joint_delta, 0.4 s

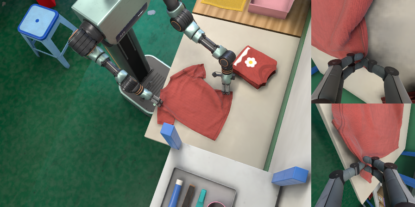R joints -38 -8 114 12 -36 -22, 352 -173 40, 66 14 -74, 74 9 67, 0, tips 0 -4 142, 12 7 144, -12 7 145. L joints 26 -3 53 19 -61 -76, 617 124 20, 31 -35 -89, -27 86 -43, 0, tips 0 4 139, 12 -7 143, -12 -6 143. Torso joints 820. Base. Camera 873 -413 1695, -31 13 -94, 76 63 -16

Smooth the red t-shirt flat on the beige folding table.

Rt500516491i500486494m500485493 L502500492501506498501t500486494i500513495m500513496 B500500500
